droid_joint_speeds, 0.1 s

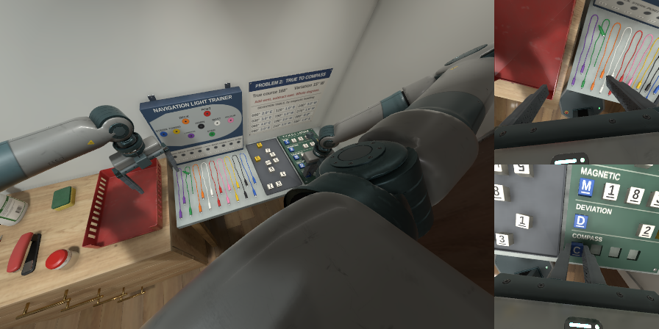R joints 44 99 -100 118 62 -39 57, 234 -589 40, 1 0 -100, -42 -91 0, 25. L joints 86 14 -95 98 -95 84 -95, 560 -21 222, 0 0 -100, 0 -100 0, 128. Torso joints 854. Base. Camera 109 -52 749, 43 -39 -81, -67 -74 0

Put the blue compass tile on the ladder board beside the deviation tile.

[-0.02, -0.06, -0.02, -0.06, -0.03, 0.04, 0.03, 1.00, 0.00, 0.00, 0.00, 0.00, 0.00, 0.00, 0.00, 0.00, 0.000, 0.000, 0.000, 0.00]
